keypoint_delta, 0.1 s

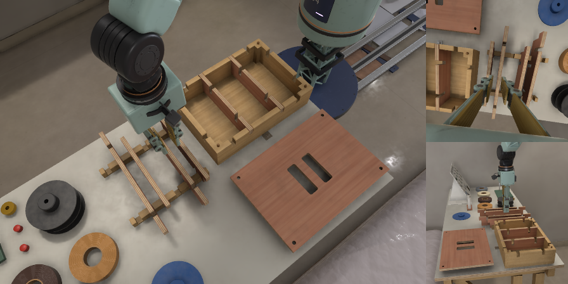R -145 719 371, 2 100 2, -81 3 -59, 25. Camera 1659, -4 89 45, 100 4 0

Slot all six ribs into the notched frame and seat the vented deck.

R498512498496501495496499495
